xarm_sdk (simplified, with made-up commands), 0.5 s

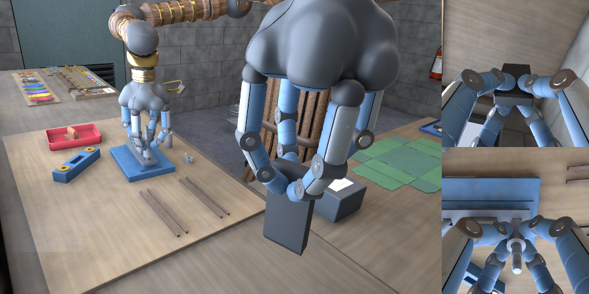R 655 98 968, -1 0 -100, 76 65 -1, 17, tips 0 -18 179, 20 0 178, -1 19 179, -18 0 178. L 745 682 1192, 0 -1 -100, -88 47 0, 17, tips 0 18 178, 17 3 177, -4 -18 178, -19 -4 177. Base. Camera 990 857 1362, -56 -70 -44, -80 60 7
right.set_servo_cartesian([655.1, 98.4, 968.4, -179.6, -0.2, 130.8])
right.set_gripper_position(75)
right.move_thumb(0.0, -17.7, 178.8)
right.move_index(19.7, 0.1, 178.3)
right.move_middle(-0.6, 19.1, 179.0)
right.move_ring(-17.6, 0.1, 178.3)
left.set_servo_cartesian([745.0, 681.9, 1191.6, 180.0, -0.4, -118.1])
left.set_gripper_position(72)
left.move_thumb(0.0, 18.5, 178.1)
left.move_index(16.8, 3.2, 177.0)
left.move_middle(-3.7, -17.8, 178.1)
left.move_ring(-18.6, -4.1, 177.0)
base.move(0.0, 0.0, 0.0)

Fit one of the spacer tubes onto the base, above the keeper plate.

right.set_servo_cartesian([655.0, 97.5, 954.6, -179.9, -0.1, 130.9])
right.set_gripper_position(10)
right.move_thumb(0.0, -9.6, 174.5)
right.move_index(9.4, -0.1, 172.9)
right.move_middle(-0.4, 6.8, 172.7)
right.move_ring(-6.8, 0.7, 172.5)
left.set_servo_cartesian([744.2, 681.6, 1194.6, 180.0, -0.4, -118.1])
left.set_gripper_position(8)
left.move_thumb(-3.0, 2.4, 169.0)
left.move_index(1.5, -10.6, 167.9)
left.move_middle(11.3, 2.2, 166.0)
left.move_ring(-1.7, 11.0, 166.1)
base.move(0.2, 0.0, 0.0)
